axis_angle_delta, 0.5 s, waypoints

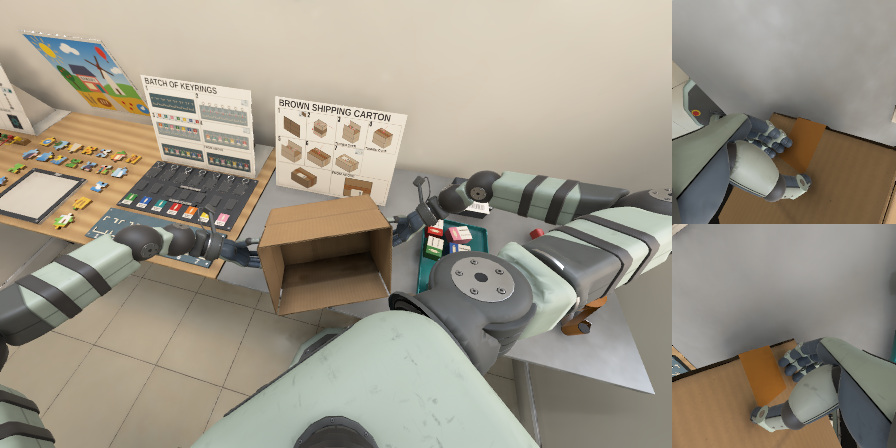R 303 -296 134, 37 93 -1, -15 5 -99, 54, tips 13 5 104, 18 72 105, 3 70 105, -10 70 102. L 417 -29 134, -37 -93 -1, 14 -6 99, 39, tips 13 -15 104, 18 -65 105, 4 -69 105, -10 -71 102. Base. Head -32 58. Camera 111 -38 664, 44 -28 -85, -54 -84 0

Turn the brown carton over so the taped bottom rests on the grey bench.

right position: -0.6 1.1 -4.2; rotation: 0.37 0.93 0.05 38.6; gripper: 3.8; thumb: -0.1 0.5 0.0; index: 0.0 -0.1 0.1; middle: 0.1 -0.1 0.0; ring: 0.0 0.0 0.0
left position: -1.8 0.3 -4.2; rotation: 0.36 0.93 0.02 38.9; gripper: 4.4; thumb: 0.0 0.3 0.0; index: 0.0 -0.3 0.0; middle: 0.0 -0.1 0.0; ring: 0.0 0.0 0.0
base: 0.0 0.0 0.0
